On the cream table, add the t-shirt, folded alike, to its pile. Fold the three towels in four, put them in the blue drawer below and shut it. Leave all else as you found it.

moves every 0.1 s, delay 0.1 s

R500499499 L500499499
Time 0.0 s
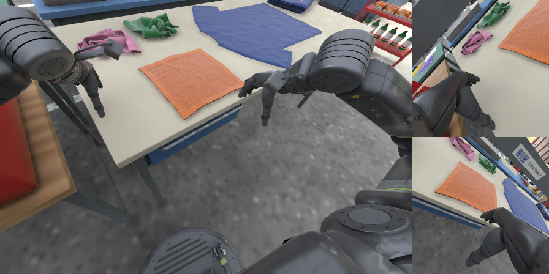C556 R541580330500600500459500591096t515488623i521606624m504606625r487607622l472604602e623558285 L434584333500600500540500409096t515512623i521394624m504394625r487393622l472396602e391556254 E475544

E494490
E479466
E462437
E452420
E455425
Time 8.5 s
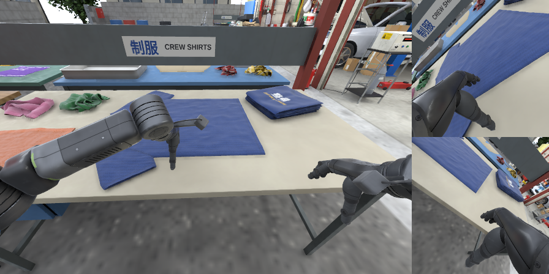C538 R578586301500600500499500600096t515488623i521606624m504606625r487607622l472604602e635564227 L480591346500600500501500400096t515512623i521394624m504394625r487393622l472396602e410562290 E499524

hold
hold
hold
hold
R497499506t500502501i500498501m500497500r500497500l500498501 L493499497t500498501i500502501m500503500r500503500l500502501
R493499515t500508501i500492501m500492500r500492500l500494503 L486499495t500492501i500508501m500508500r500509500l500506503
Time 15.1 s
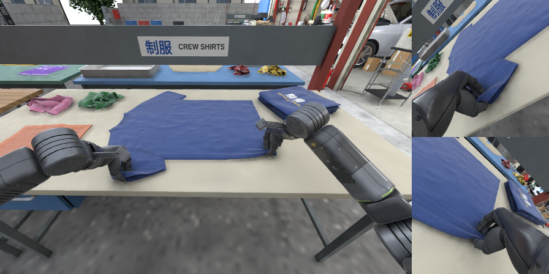C538 R558601359500600501502499600017t515530625i521562626m504563625r488559622l472562610e600586276 L435601332500600501498501400015t515469625i521439626m504439625r488442622l472438610e373567258 E500524

Rt500505500i500494500m500496501r500494500l501494500 Lt500495500i500506500m500505500r500505500l501506500
Rt500505499i500493499m500495500r500494500l500494500 Lt500494500i500507500m500505500r500505500l500506500
Rt500506500i500493500m500494500r500494499l500494500 Lt500494500i500507500m500505500r500505500l500506500
Rt500506500i500493500m500494500r500494499l500494500 Lt500494500i500508499m500505500r500506500l500506500
Rt500507500i500493499m500494500 Lt500493500i500508498m500506500
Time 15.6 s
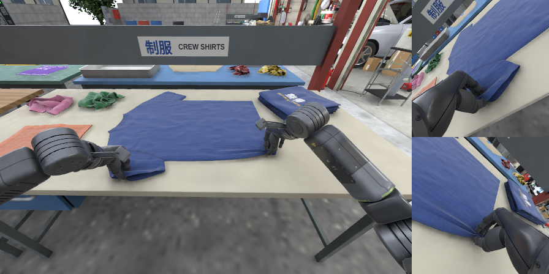C538 R558601359500600501502499600006t515534625i521554627m504556626r487550622l472553610e600586276 L435601332500600501498501400002t515463625i521446627m504445626r488449622l472447610e373567258 E500524

Rt500503499i500496499m500494499 Lt500491499m500506499
Rm500493499 Lt500495498i500503499m500506499
Rt500508498i500496499m500497499 Lt502477491i498512495m500505497
Rt502525492i499488496m501495497 Lt504461481i497521490m501509494
Rt504541481i498480490m501491494 Lt507449469i497527485m501512492
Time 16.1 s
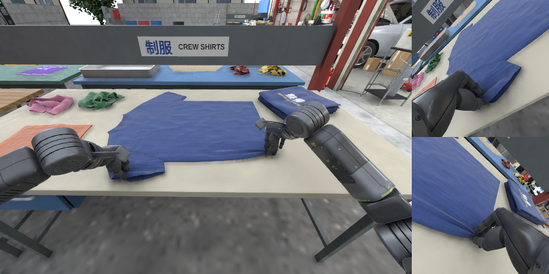C538 R558601359500600501502499600003t515533626i521552626m504551626r487547621l472549610e600586276 L435601332500600501498501400000t515464626i521450626m504450626r488453622l472451610e373567258 E500524

Rt507550470i497473486m501487492
Lt507451470
Rt507548471 Lm498513493
hold
Ri497471485
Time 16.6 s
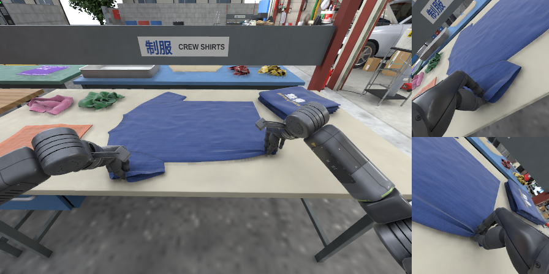C538 R558601359500600501502499600000t515538625i521553626m506552626r487547621l472549610e600586276 L435601332500600501498501400000t515461626i521449626m506449625r488453622l472451610e373567258 E500524

Rm499486492
hold
hold
hold
R501497497 L500496496
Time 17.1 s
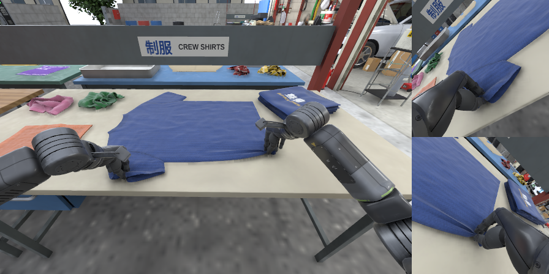C538 R558601359500600501502499600000t516538625i522553626m508552626r487547621l472549610e600586276 L435601332500600501498501400000t514461625i521449626m505449625r488453622l472451610e373567258 E500524

R501491494 L500490493
R500486489 L500485489
R500482485 L500483485
R500486482 L500487482
R501492481 L500492482e494493491
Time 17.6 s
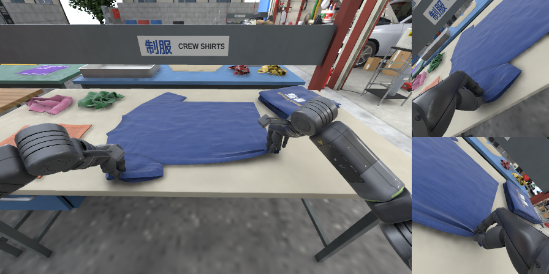C538 R558595353500600500503500600000t516538625i522553626m508552626r487547621l472549610e603584275 L435595326500600501498501400000t514460625i521449626m504449625r488453622l472451610e372564255 E500524

R500497480 L500496480
R500497479 L501496479
R500497477 L500497477
R500497475e507504491 L500497475
R500497474e508505491 L500497474
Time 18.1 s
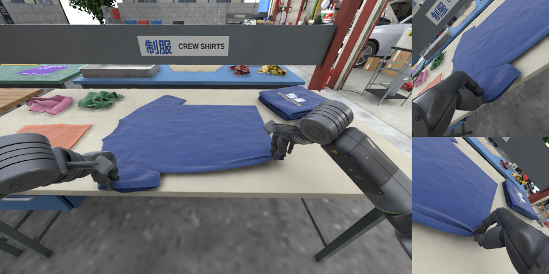C538 R558593342500600501503499600000t516538625i522553626m508552626r487547621l472549610e607585271 L434594315500600501498501400000t514460625i521449626m504449625r488453622l472451610e368562249 E500524

R500498473e509504490 L500498473
R501498472e510502489 L500498472
R500497470e514495487 L500498470
R500499468e518490485 L499498469499501500500
R500499469 L499498478
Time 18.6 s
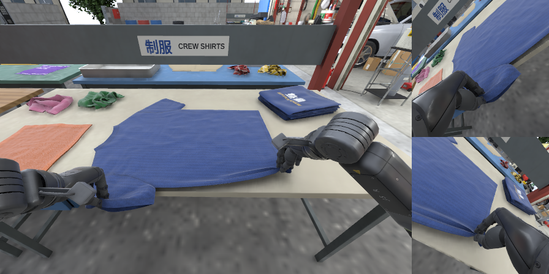C538 R558593327500600501502499600000t516538625i522553626m508552626r487547621l472549610e614584264 L434593301500600500498500400000t514460625i521449626m504449625r488453622l472451610e364559239 E500524

R500499480 L500499490499500500500
R500500492
hold
hold
hold
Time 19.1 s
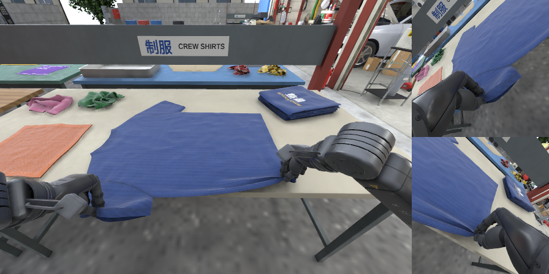C538 R558593322500600500502500600000t516538625i522553626m508552626r487547621l472549610e616583262 L434593298500600499498499400000t514460625i521449626m504449625r488453622l472451610e364558238 E500524

hold
hold
hold
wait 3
R501497500499499500500 L501493502
R501496501498499500500 L501486507
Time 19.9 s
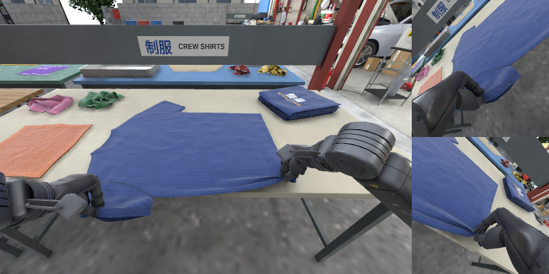C538 R558593323500600499502501600000t516538625i522553626m508552626r487547621l472549610e616583262 L434592299500600499498499400000t514460625i521449626m504449625r488453622l472451610e364558238 E500524

R502494503497500500500 L502479513499500500500
R502493504497500500500e499490507 L502475517
R502493505496500500500e500487507 L502475519499500500500
R502493505496500500500e499488507 L502476519499500500500
R501493506496500500500e497489507 L502477521499500500500
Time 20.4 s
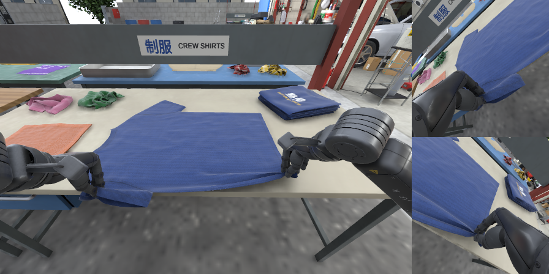C538 R558589325500600493502507600000t516538625i522553626m508552626r487547621l472549610e615578265 L435580307500600497498497400000t514460625i521449626m504449625r488453622l472451610e368557249 E500524

R501495507496500500500e497490507 L501480523499500500500
R501495508496500500500e497489508 L500482524498500501500
R501496508495500500500e496490509 L500483526
R501495510495500500500e495489509 L501483528499500500500
R500495511496500500500e494489509 L501483529499500500500
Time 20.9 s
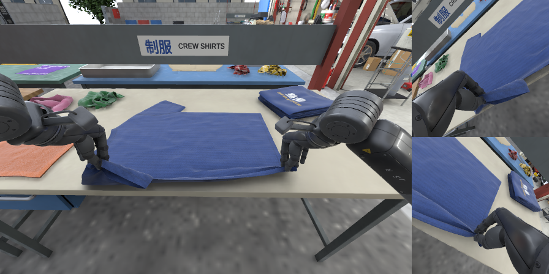C538 R559588329500599484502516599000t516538625i522553626m508552626r487547621l472549610e614573269 L435572321500600494498494400000t514460625i521449626m504449625r488453622l472451610e374555260 E500524

R500495511496500500500e494490509 L501485529498500500500
R501496510495500500500e494490509 L501487530
R501497511495500500500e494490509 L501489530499500500500
R500497511496500500500e493490509 L500491530499500500500
R500498509496499500500e493491508 L500496529499500500500
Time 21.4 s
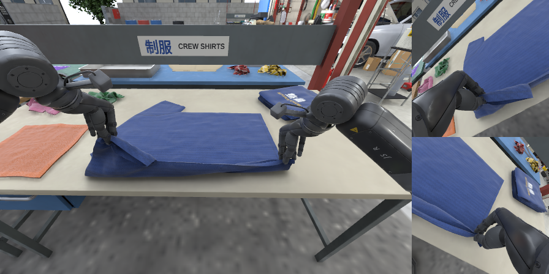C538 R559586335500597476502524597000t516538625i522553626m508552626r487547621l472549610e610568274 L436566336500600490498490400000t514460625i521449626m504449625r488453622l472451610e382552271 E500524

R500499509495500500500e493492508 L500499528499500500500
R501501509495500500500e492494508 L501503528
R501502509495500500500 L501506530
R501502509495500500500 L501509530499500501500
R500504508495500500500e492495508 L501513528
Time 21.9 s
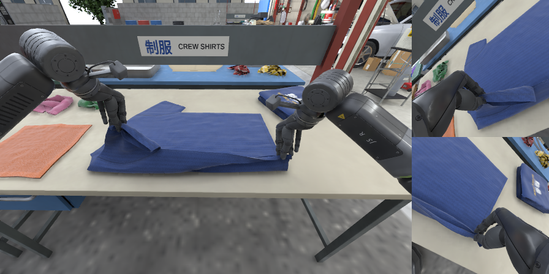C538 R559587340500594467502533594000t516538625i522553626m508552626r487547621l472549610e606565278 L436568352500599488497488401000t514460625i521449626m504449625r488453622l472451610e390552279 E500524

R500504508495500500500e493492507 L500514528
R500504508496500500500e492493507 L500515527500499500500
R501504508496500500500e491496507 L500515526
R501506507495500500500 L501517524500500500500
R500506507495500500500 L501518523
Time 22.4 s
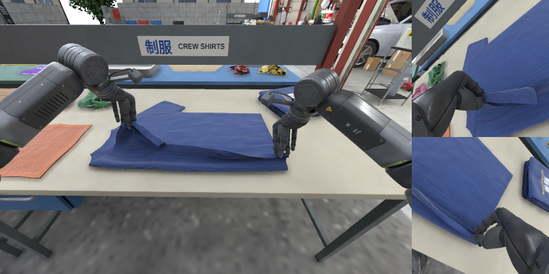C538 R559590344500591459502541591000t516538625i522553626m508552626r487547621l472549610e603562281 L436577367500599486498486401000t514460625i521449626m504449625r488453622l472451610e399554285 E500524

R500506506496500500500 L501518521500500500500
R501506505497500500500 L501520519
R501507505497500500500 L501522519
R501508505497500500500 L501525518
R500508505497500500500 L501525516
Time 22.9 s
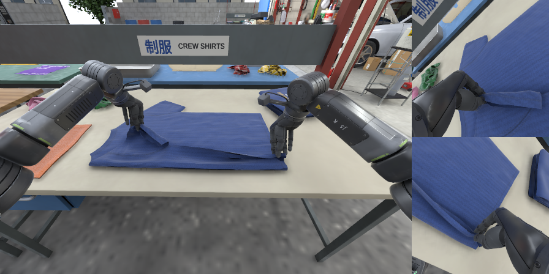C538 R560594347499588453502547588000t516538625i522553626m508552626r487547621l472549610e598562284 L437588377500599486498486401000t514460625i521449626m504449625r488453622l472451610e407557289 E500524

R500507504498500500500 L501521512e513505506
R500505502498500500500 L501515508e510502504
L500507504e506501502
R500500499
hold
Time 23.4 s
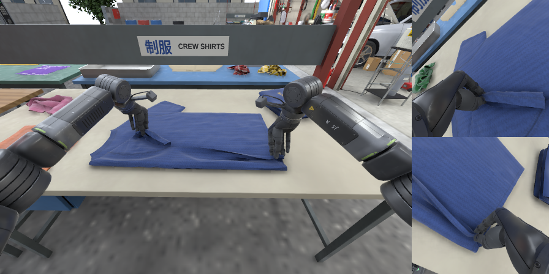C538 R560597348499587450502550586000t516538625i522553626m508552626r487547621l472549610e597563285 L437596382500599486498486401000t514460625i521449626m504449625r488453622l472451610e411559291 E500524

hold
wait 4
R500499499502500500500 L500499499501500500500t508454471i496528485
R500498500504500500500t503534483i498482492m497493496r499507502l498506501 L500499500502500500500t505466482i498517492m500504496r499493501l498494501
R501498501507500500500t500504496i499506499m497511499r499519502l497519502 L500499501503500500500t502498497i499493500m499487500r499476502l497481502
R500498501508500500500t499477500i501523500m498523500r498529502l500532500 L500499502503500500500t501526500i500474500m500474501r498465501l500468500
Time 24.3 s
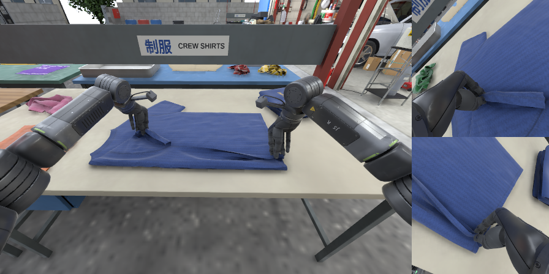C538 R560596349499588453502547588000t515538625i518554626m506552625r487551622l471552610e598563283 L437596382499599488498488401000t514459625i522448626m504447625r487449622l471448610e410559291 E500524

R500499502509500500500t500470500i504527499m498526500r500527499 L500499503504500500500t502531500i499473500m500477501r500476500
R500499503509500500500t500470500i502524498m499519500r501516498 L500499504504500499500t501530500i500477499m500482500r502491498
R500499504509500500500t500488499i500511499m499511500r502508498l502507498 L500499504504500499500t500512499m500491499r502495498l502494498
R500498504510500500500t500498500i500502500m500504500l501503499 L500498505504500500500l501497499
R500498504510500500500 L500498505504500500500t500499500i500499500
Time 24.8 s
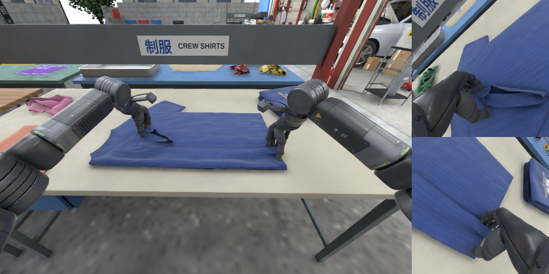C538 R560597352500595468502532595057t515510624i521583625m504581625r487581622l472583609e603565280 L437596385500600495498495400056t515489624i521418625m504419625r488420622l472417609e409560290 E500524

R500499504509500500500r500501500 L500499505504500500500
R500499505508500500500t500501500 L500499505504500500500t500499500
R499498506508500500500 L500499506504500500500
R500498508507500500500 L500499507503500500500
R500499509506500500500 L500499508503500500500
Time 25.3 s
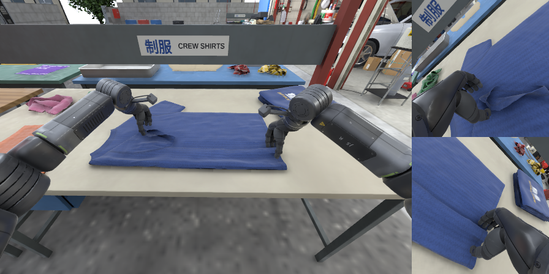C538 R560597355500599483502517599055t515512625i521582626m504582625r488582622l473584609e605567278 L437596389500600501498501400055t515488624i521418626m504418625r488417622l473416609e410561291 E500524

R500500511505500500500 L500498509504500500500
R500500512504500500500 L500498510504500500500
R500499513504500500500 L500499510504500500500
R500498513505500500500 L500498510504500500500
R500499513505500500500 L500498510504500500500
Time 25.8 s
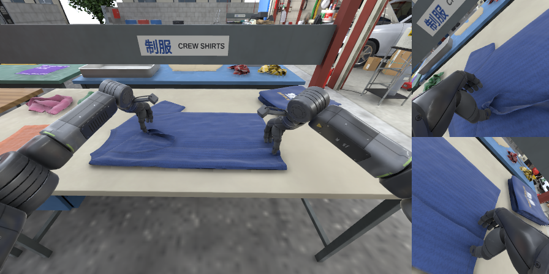C538 R560597362500600491502509600055t515512625i521582626m504582625r488582622l473584609e604567279 L437596395500600507498507400055t515488624i521418626m504418625r488417622l473416609e414561292 E500524

R500499512505500500500 L500498509504500500500
R500499510505500500500 L500498508504500500500
R500498509504500500500 L500498507504500500500
R500498507503500500500 L500497505
R500496507 L500496504502500500500
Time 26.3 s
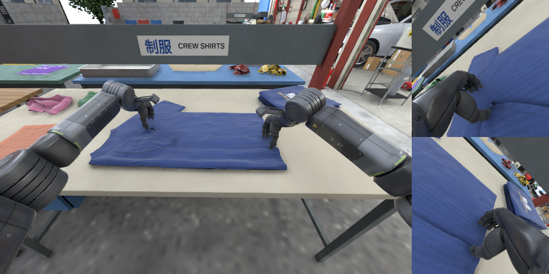C538 R560597369500600499501501600055t515512625i521582626m504582625r488582622l473584609e602567280 L437595400500599514497514401055t515488624i521418626m504418625r488417622l473416609e417561293 E500524

R500493506 L501493504
R499490505 L500490503502500500500
R499488505 L500488503
R500486505 L499487502
R500483504 L501486501501500500500
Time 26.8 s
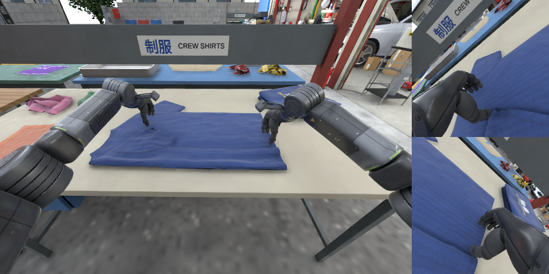C538 R560594372500600500502500600055t515512625i521582626m504582625r488582622l473584609e600566282 L437592402500599516498516401055t515488624i521418626m504418625r488417622l473416609e420559294 E500524

R500484502 L500486500
R499485501 L500488500501500500500
R500489501 L500491499501500500500
R500494500 L500495499
hold
